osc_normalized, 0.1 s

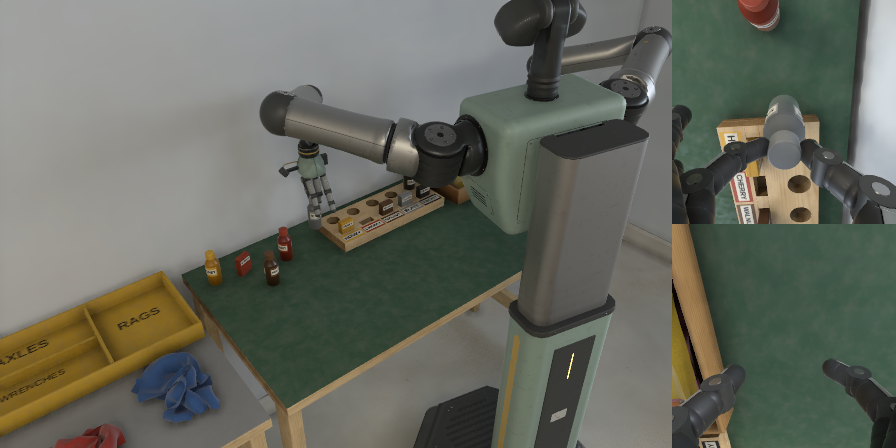R 447 -318 149, 0 0 -100, -97 -22 0, 61, tips 0 -40 145, 23 101 131, 0 39 147, -23 103 129. L 547 361 154, 0 0 -100, 100 8 0, 20, tips 0 20 144, 23 -78 144, 0 -18 146, -23 -89 140. Base. Camera -880 807 1083, 78 -28 -57, -37 -93 -6

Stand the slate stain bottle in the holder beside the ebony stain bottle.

[0.000, 0.000, 0.000, 0.000, 0.000, 0.000, 0.02, 0.000, 0.000, 0.000, 0.000, 0.000, 0.000, 0.000, 0.000, 0.000, 0.000, 0.000, 0.000, 0.046, -0.100, 0.003, 0.003, -0.003, 0.018, 0.92, 0.000, 0.000, 0.000, 0.000, 0.000, 0.000, 0.000, 0.000, 0.000, 0.000, 0.000, 0.000, 0.000, 0.000, 0.000]
